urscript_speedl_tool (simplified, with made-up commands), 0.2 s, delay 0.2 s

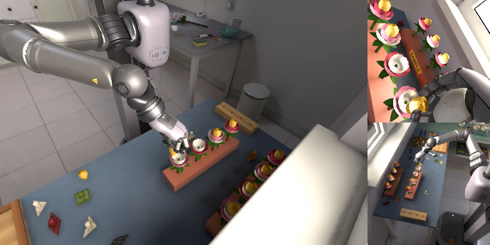R -3 381 297, 0 100 0, 93 0 -37, 19, tips 13 22 104, 20 53 106, 6 54 105, -8 35 51. Base. Camera 549, 4 70 71, 100 -6 0

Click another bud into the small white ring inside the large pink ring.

speedl(in_tool([0.000, 0.000, 0.003, 0.00, 0.00, 0.00]), a=5)
rq_move(241)
set_thumb([0.000, 0.000, 0.000])
set_index([0.000, 0.000, 0.000])
set_middle([0.000, 0.000, 0.000])
set_ring([0.000, 0.000, 0.000])
set_base([0.000, 0.000, 0.00])
